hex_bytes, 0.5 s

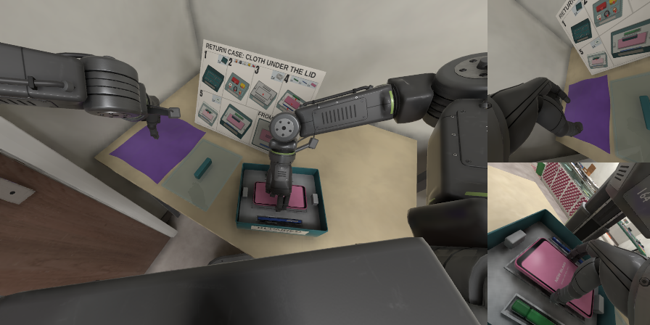R 105 467 192, 2 100 0, -9 0 -100, 66, tips 13 -1 105, 20 78 106, 5 77 105, -9 36 47, -18 35 43. L -225 324 319, -18 98 0, 17 3 -99, 27, tips 12 -12 104, 12 -66 105, 5 -36 62, -9 -34 55, -18 -33 50. Base. Camera 1350, 0 84 54, 100 0 0

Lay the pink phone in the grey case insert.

7FD7FE85D8008008005D5800800800800800800800800800800800800800800800800800800800800800AB0800800800800800800800800800800800800800800800800800800
